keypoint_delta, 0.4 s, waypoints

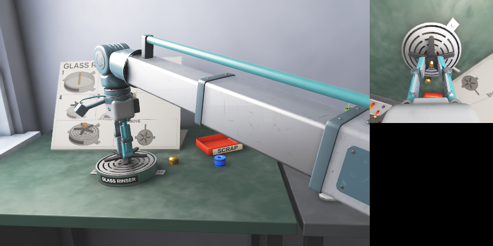R -171 294 764, 0 100 0, -51 0 86, 28. Base. Camera 362, -2 29 96, 100 6 0

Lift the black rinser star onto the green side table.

R500494500486500524514500476
